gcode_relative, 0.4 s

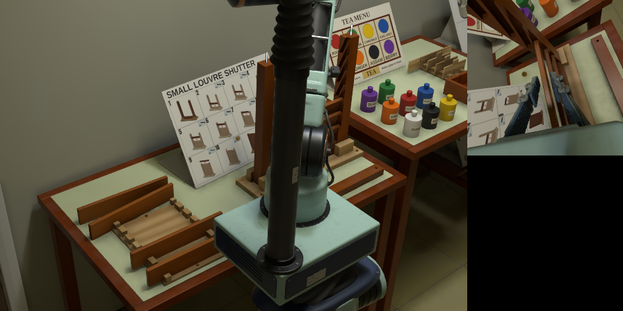R 427 -445 204, 29 -57 -77, -94 -1 -35, 28. Base. Camera -800 798 1169, 67 -51 -55, -60 -80 1

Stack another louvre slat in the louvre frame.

G91 G1 X-41.7 Y28.3 Z46.0 A0.3 B3.2 C-1.9 S34.4
